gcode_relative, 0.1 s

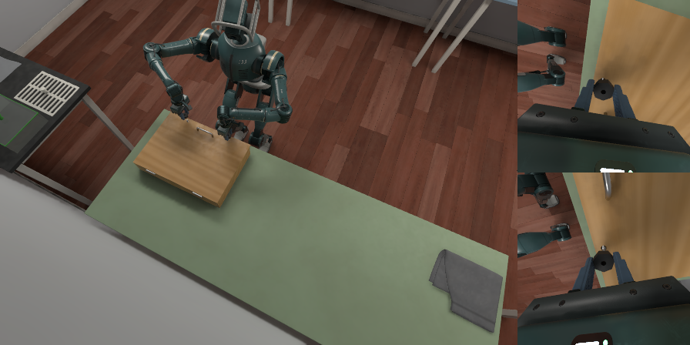R 467 -150 954, 0 0 -100, 100 0 0, 34. L 471 135 935, 0 -1 -100, 100 0 0, 34. Base. Camera 1111 656 2235, -36 -19 -91, -44 90 -1

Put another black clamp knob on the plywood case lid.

T1 G91 G1 X0.0 Y0.0 Z0.0 A0.0 B0.0 C0.0 S28.2
T2 G91 G1 X0.1 Y0.1 Z-1.3 A0.0 B0.0 C0.0 S28.7
